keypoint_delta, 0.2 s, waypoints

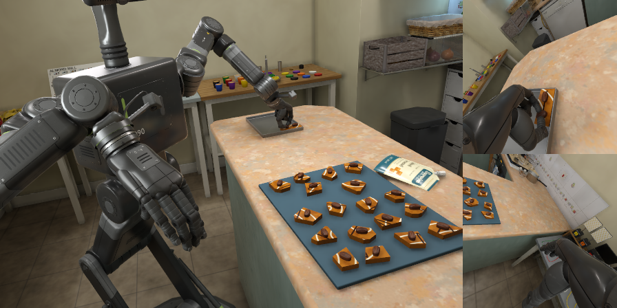R -131 325 461, 0 100 0, 82 0 -58, 96, tips 15 -12 123, 21 106 124, 4 106 125, -13 107 122, -28 104 102. L 170 531 1358, 0 100 0, -61 0 -79, 3, tips 18 -33 107, 19 -57 109, 6 -45 63, -10 -42 56, -22 -42 51. Base. Camera 1458, -4 42 91, 99 10 0

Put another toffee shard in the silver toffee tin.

R500500500500500500500500500 L500501500502500504497500497t501496498i501505498m500500500r500499500l500500500 B500500500
